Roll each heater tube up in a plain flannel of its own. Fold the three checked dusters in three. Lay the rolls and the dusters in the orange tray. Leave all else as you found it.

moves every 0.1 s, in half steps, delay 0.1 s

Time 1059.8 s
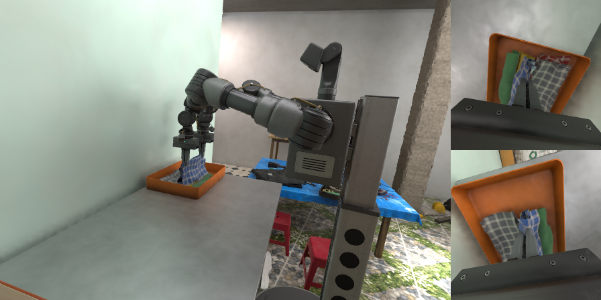C512 R471582570500600500596500471003e531492578 L457582522500600500404500529004e480495467

R473516508501502506500 L473516508501500506500
R471516509501502506500e490530492 L472516511503500505500
R472518511503500505500e489532490 L471518509503500505500
R471520509503500505500 L471518509503500505500
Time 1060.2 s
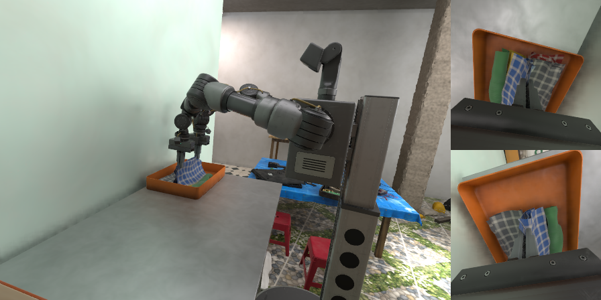C512 R466586572496600501595504471003e529496576 L452586524497600501404497529004e481497470

R470516507503500507500 L471518509503500507500
R473516508502500508500 L473518508502500508500
R475516507502500508500 L475516507502500508500
R477516508503500507500 L477514508502500508500
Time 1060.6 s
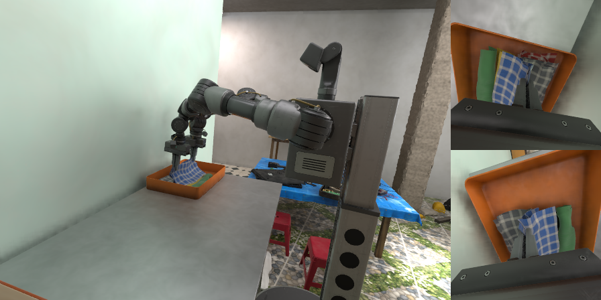C512 R459590574491600502595509471003e526503573 L445590526491600503405491529004e482502473

R477514506503500507500 L477514508503500507500
R477514506502502508500e496524495 L477514506503500507500
R478514506502502510500e498524501 L478514506502500510500
R479514507502500510500 L479514507502502510500
